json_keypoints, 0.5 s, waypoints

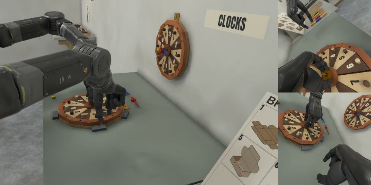R 414 -258 124, 0 0 -100, 64 77 0, 23, tips 15 20 125, 15 73 125, 7 43 74, -10 40 66, -21 39 60. L 418 0 55, 0 1 -100, -11 99 1, 23, tips 15 -26 124, 23 -64 125, 6 -64 125, -10 -41 57, -22 -41 51. Base. Camera 273 -843 455, 36 85 -39, 93 -37 5
{"right": {"points": [414.2, -258.6, 244.1, 400.0, -274.8, 124.1, 427.3, -242.0, 124.0], "thumb": [15.0, 20.4, 124.5], "index": [15.2, 73.1, 125.4], "middle": [6.6, 43.1, 74.2], "ring": [-9.6, 40.0, 65.7], "little": [-21.2, 38.8, 59.7]}, "left": {"points": [418.1, -0.9, 175.1, 415.5, 21.4, 55.4, 420.3, -20.8, 54.9], "thumb": [15.4, -26.5, 124.3], "index": [23.5, -64.1, 125.2], "middle": [6.5, -63.9, 124.7], "ring": [-10.1, -41.3, 56.5], "little": [-21.6, -41.0, 51.3]}, "base": [0.0, 0.0, 0.000]}

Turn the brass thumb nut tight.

{"right": {"points": [414.8, -259.0, 243.8, 400.6, -275.3, 123.8, 427.9, -242.4, 123.7], "thumb": [15.1, 20.6, 124.5], "index": [15.3, 73.5, 125.4], "middle": [6.6, 43.6, 73.4], "ring": [-9.6, 40.2, 65.5], "little": [-20.9, 38.7, 59.7]}, "left": {"points": [417.8, -0.8, 176.1, 428.5, 8.9, 56.2, 407.5, -8.3, 56.0], "thumb": [16.2, -36.7, 122.3], "index": [22.7, -58.8, 123.5], "middle": [6.5, -60.7, 123.7], "ring": [-10.7, -42.9, 55.8], "little": [-21.3, -41.2, 51.2]}, "base": [0.0, 0.2, 0.000]}
